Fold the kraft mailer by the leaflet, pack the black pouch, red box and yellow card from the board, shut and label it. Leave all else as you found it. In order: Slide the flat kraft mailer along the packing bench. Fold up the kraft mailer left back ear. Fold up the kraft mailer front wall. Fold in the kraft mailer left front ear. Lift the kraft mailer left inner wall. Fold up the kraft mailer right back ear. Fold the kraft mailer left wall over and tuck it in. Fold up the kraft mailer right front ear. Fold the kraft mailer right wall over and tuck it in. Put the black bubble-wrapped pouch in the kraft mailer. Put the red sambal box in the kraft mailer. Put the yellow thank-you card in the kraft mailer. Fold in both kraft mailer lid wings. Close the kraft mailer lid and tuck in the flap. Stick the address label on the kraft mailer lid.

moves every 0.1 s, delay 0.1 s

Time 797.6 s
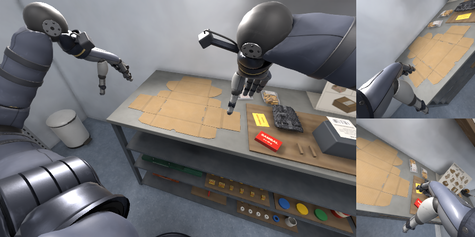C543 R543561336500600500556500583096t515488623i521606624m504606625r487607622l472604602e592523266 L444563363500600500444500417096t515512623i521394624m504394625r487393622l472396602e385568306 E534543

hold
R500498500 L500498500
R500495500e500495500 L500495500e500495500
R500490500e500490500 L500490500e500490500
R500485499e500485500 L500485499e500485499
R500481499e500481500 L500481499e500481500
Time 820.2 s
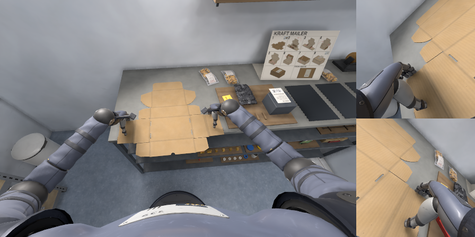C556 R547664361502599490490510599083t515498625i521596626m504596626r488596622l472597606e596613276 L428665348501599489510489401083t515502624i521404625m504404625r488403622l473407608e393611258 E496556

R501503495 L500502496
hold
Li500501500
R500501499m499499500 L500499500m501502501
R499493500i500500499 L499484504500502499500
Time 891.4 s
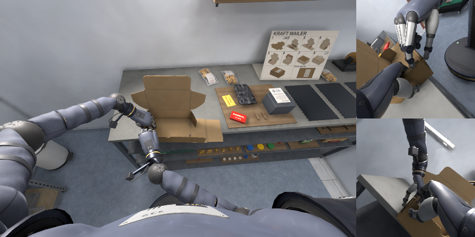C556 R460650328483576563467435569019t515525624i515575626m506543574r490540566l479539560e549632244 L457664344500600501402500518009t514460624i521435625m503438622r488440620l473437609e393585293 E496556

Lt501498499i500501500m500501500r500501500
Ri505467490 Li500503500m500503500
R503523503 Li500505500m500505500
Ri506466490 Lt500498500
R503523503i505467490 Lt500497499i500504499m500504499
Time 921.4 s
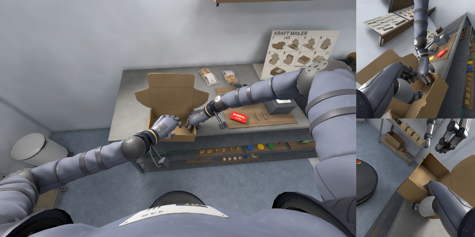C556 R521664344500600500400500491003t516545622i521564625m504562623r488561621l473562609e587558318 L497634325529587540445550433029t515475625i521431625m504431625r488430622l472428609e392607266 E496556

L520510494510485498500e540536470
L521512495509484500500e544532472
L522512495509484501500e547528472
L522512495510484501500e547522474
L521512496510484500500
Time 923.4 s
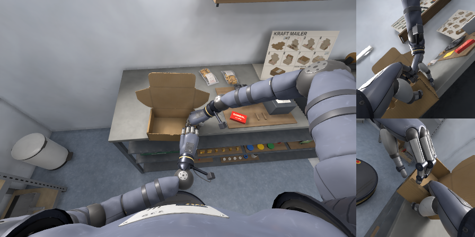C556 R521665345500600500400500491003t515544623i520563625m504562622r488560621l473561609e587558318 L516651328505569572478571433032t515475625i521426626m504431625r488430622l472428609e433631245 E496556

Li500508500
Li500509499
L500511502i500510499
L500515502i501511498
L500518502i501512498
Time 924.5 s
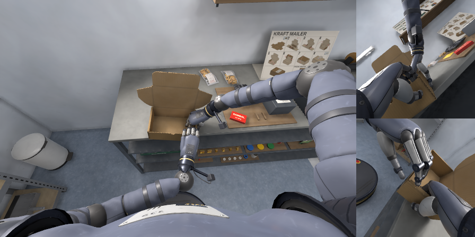C556 R521665345500600501400500491003t515543623i520562625m504561622r488560620l473562609e587558319 L517652328507567574479574436034t515476625i521421626m504431625r488430622l472428609e433631246 E496556

Li499528494
Rt501520491i500487496m501493497r500497499l500499500 Li499529493
Rt500507498i500496499m500498499r500499500 Li500530493
Rt500499500i500501500m500501500r500501500l500501500 Li499531492
Rt500499500i500502500m500502500r500502500l500503500 Li499532491
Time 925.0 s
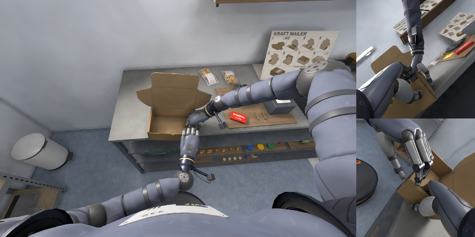C556 R521664345500600501400500491005t514542624i520563625m504561622r487560621l473561609e587558319 L517652328507567574479574436033t515476625i522424626m504431625r488430622l472428609e434631246 E496556

Li499532491
Li499533490
Rm500499500r500499500
Rt501501499i500498500m500497500 Li499530490
L497519505
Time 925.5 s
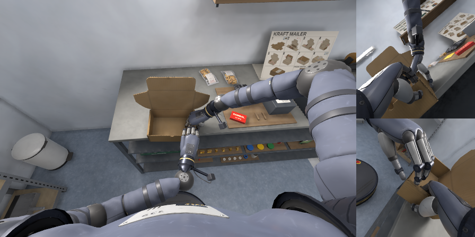C556 R521664345500600501400500491008t514541624i520565625m504563622r487562621l473564609e587558319 L517651328507566574479574436030t515476625i518430625m504431625r488430622l472428609e434631246 E496556

Rm500497499 L497519506
Rm500497499
L497520506
Ri500498499m500496499
hold
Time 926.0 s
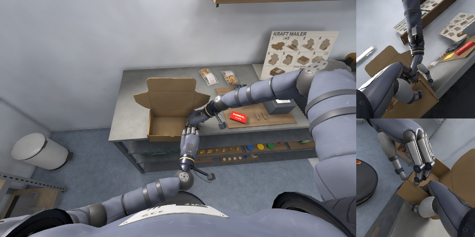C556 R521664345500600501400500491007t515540623i520563625m504561622r487561621l473564609e587558319 L517651329507566574479574436029t515476625i519431625m504431625r488430622l472428609e434631246 E496556

hold
Rt500502499 L497513504i501527491
Rm500496498 L497505504
L497498503
Rt500503500 L496492500t500497499i500517493e496500501
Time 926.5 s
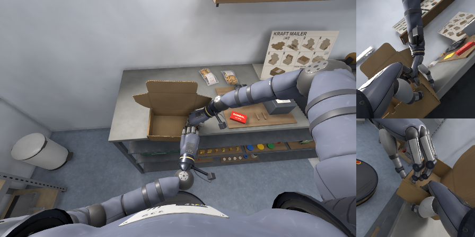C556 R521664344500600500400500491006t515540623i520563625m504560622r487561621l473564609e586558319 L516649328506568573479572434028t515479625i521442623m504431625r488430622l472428609e433631246 E496556

L492484494496501502500t499495499i500510496
L488477489496505500500i501488505
Rm500497499 L477480490494509499500i501480507
Rt500504499 L467485495491512498500i500480506
Ri500498500 L463487499490514497500i499488503e442477513
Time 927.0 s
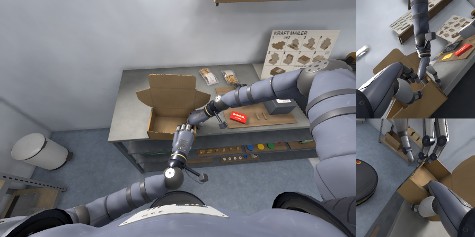C556 R521664344500600500400500491006t515540624i520563625m504560622r487561621l473564609e586557318 L508641324512575565472566430024t515475624i522440624m504431625r488430622l472428609e423630244 E496556

L464488500490514497500e439470518
Rt500504498 L464488499490514498500t500501500
L464488499490514498500
Rt499505498 L459487501490512497500
Rm500498498 L454488504490509497500
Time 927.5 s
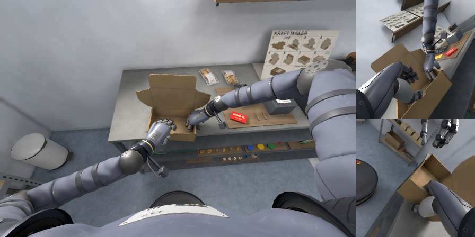C556 R521664344500600500400500491006t515540623i520562625m504560622r487561621l473564609e586557318 L486633323532585543454553428029t515475624i521432626m504431625r488430622l472428609e385607253 E496556

L452490508491503497500
L452491512493496498500e469457493
Rm500498499 L453492514495493499500e476463490
Rt500506498 L453493514495492499500e480467488
Ri500499499 L453494515495491499500e483469488
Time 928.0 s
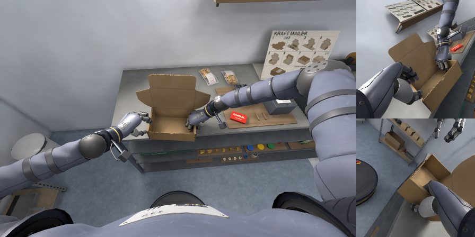C556 R521664344500600500400500491006t515540623i520562625m503560621r487561621l473564609e586558318 L460628329533588533460545420029t515476624i521432626m504431625r488430622l472428609e368583249 E496556

L456494514496491499500e487472489
Rm501498500 L472496509
hold
Ri500498500
hold
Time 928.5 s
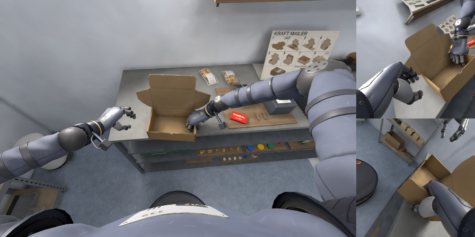C556 R521665344500600500400500491006t515541623i520563624m504560622r487561621l473564609e587558318 L448627332531589533467543416029t515476624i521432626m504431625r488430622l472428609e365575246 E496556

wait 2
Rt499506498
hold
Rm500497499
L500501500
hold
Ri500497500
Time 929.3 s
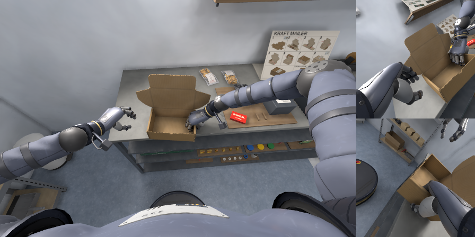C556 R521665344500600500400500491006t515541623i520563625m504560622r487561621l473564609e586558318 L448627332531589533467542416029t515476624i521432626m504431625r488430622l472428609e365576245 E496556

R500499500 L500499499
Ri500497499e501500500 Le499501500
L500499500
Re502501500 Le498504501
Rm500497498e502501500 Le498506501
R500499499e503501500 Le497507501
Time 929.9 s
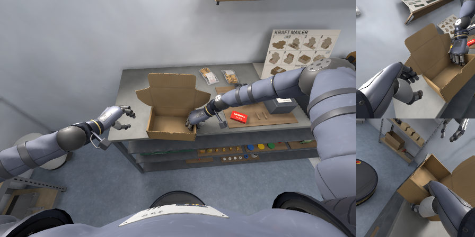C556 R521662344500600500400500491006t515541623i520562625m504560622r487561621l473564609e587555318 L448625332531589533467542416029t515476624i521432626m504431625r488430622l472428609e364574246 E496556

Re503501499 Le497507501
Re503502499 Le497508500
Re503503499 Le498509500
Re503503498 Le498510500
Re502503498 Le498511500
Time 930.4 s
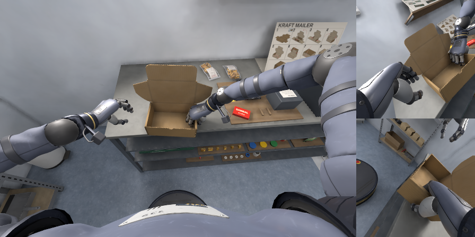C556 R521652344500600500400500491006t515541623i520562625m504560622r487561621l473564609e589547317 L448615332531589533467542416029t515476624i521432626m504431625r488430622l472428609e363568246 E496556

Rt500507497e502503497 Le498511500
Re502504497 Le498511500
R500500500e502504497 Le499511500
Rm500497499e501503498 Le499509500
Re501503498 L500501500e500508500
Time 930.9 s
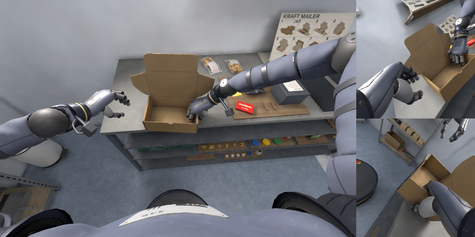C556 R521640344500600500400500491005t515541623i520563625m504560621r487561621l473564609e590537315 L448603332531589533467542416029t515476624i521432626m504431625r488430622l472428609e362563246 E496556

Re501503498 Le500507500
R500501500
hold
R500500500
hold
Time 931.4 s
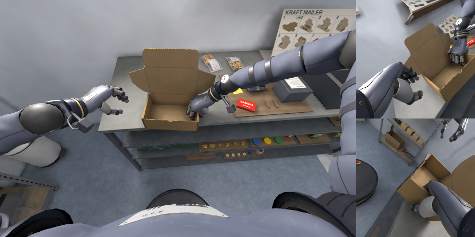C556 R521637344500600500400500491006t515541623i520563625m504560622r487561621l473564609e590534315 L448599332531589533467542416029t515476624i521432626m504431625r488430622l472428609e362562246 E496556

hold
R497500499500504500500t500504499i501497499m500503503r500499501l499498500
R495499498500507500500t502515494i501491497m500501502
R496499499500505500500t504527486i500485494m501496499l500498500
R498499500t505530483i499482493m501494497
Rt504529484i499481493m500494498r501494498l500499500
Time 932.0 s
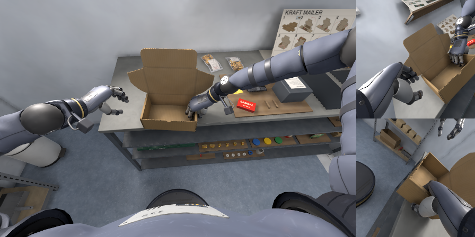C556 R520637344500600500400500497004t515543622i521562625m504562624r487561622l472562609e590533315 L448600332531589533467542416029t515476624i521432626m504431625r488430622l472428609e362562246 E496556

Rt504528485
hold
hold
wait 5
R504495504500499500500e507503497 L490497496499497500500
R508491511e512506495 L481495492499495500500
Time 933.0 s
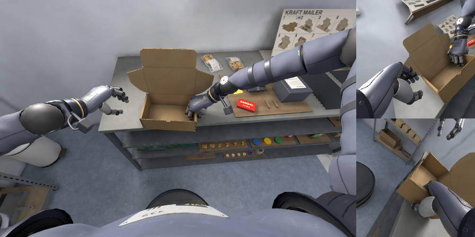C556 R520636344500600500400500497003t516543622i521562625m504561624r488560622l472561609e590533315 L448600332531589533467542416029t515476624i521432626m504431625r488430622l472428609e362562246 E496556

R515493520500498500500e514513495 L477493491500494500500
R521497527500496500500e514521496 L477494494500495500500
R524500531500496500500e512526497 L486497498500497500500
R524501532500496500500e506524499
R524501531500496500500e500519501
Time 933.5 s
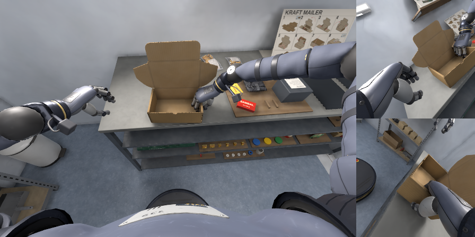C556 R530634357500600500400500491003t516544622i521562625m504562624r488560622l472561609e597544313 L437596329528589535475542413029t515476624i521432626m504431625r488430622l472428609e360552236 E496556

R523500531500497500500e494515504 L500500500
R523499530501496500500e489514508
R522500529501496500500e486516508
R516505521500497499500e486515507
R509509512e488512506
